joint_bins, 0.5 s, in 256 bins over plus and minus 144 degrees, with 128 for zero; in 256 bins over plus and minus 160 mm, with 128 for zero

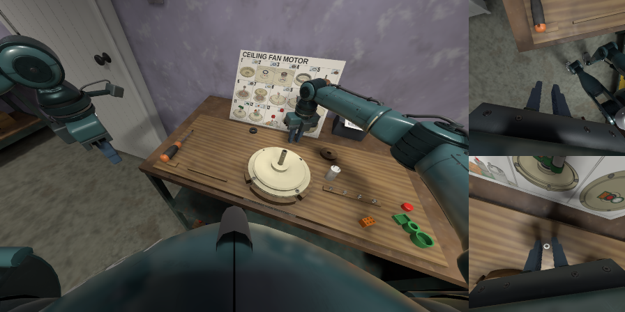R joints 76 31 -79 60 78 -88 20, 592 -247 28, 0 0 -100, 15 -99 0, 20. L joints 123 70 -114 121 103 -91 3, 370 303 174, 1 0 -100, -71 -71 0, 20. Torso joints 388. Base. Head 0 48. Camera 108 0 464, 67 0 -74, 0 -100 0

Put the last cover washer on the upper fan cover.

128 128 128 128 128 128 128 0 128 128 128 128 128 128 128 47 128 128 128 128 128 128
